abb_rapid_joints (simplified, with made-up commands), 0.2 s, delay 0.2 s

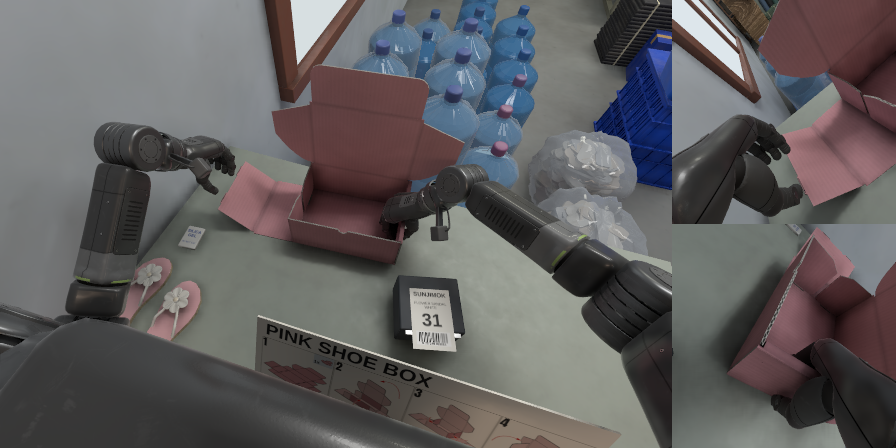R joints 57 16 -78 65 82 -55 -48, 484 -4 21, 1 -12 -99, 5 99 -12, 4, tips 16 37 123, 22 55 123, 4 57 123, -12 59 121, -27 64 109. L joints 4 30 18 111 39 -81 -9, 430 399 143, 6 0 -100, -99 10 -6, 40, tips 15 -19 124, 21 -75 126, 4 -75 125, -13 -75 122, -27 -77 110. Torso joints 367. Base. Head 17 56. Camera 59 22 667, 53 16 -83, 29 -96 0
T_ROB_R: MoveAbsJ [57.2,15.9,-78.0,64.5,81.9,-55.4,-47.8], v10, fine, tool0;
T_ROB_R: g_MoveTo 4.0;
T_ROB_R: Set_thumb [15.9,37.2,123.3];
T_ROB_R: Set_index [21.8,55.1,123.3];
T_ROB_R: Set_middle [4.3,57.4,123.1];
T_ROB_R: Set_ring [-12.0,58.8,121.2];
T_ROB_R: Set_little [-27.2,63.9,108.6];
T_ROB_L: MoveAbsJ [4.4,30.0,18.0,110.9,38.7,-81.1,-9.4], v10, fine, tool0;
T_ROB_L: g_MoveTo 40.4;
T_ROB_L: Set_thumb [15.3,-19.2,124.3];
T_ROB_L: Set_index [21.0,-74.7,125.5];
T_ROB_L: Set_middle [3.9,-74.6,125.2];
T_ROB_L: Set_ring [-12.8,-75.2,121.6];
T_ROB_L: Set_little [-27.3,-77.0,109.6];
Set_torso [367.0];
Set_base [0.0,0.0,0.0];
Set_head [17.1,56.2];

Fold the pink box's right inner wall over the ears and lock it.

T_ROB_R: MoveAbsJ [57.3,14.8,-78.6,62.9,81.7,-56.3,-47.3], v40, fine, tool0;
T_ROB_R: g_MoveTo 0.3;
T_ROB_R: Set_thumb [20.5,65.3,110.2];
T_ROB_R: Set_index [20.2,41.2,117.3];
T_ROB_R: Set_middle [4.0,51.3,120.7];
T_ROB_R: Set_ring [-11.6,54.5,120.2];
T_ROB_R: Set_little [-27.0,63.9,108.7];
T_ROB_L: MoveAbsJ [5.2,30.1,18.4,108.8,37.3,-81.8,-7.2], v50, fine, tool0;
T_ROB_L: g_MoveTo 40.3;
T_ROB_L: Set_thumb [15.4,-19.3,124.3];
T_ROB_L: Set_little [-27.3,-77.1,109.6];
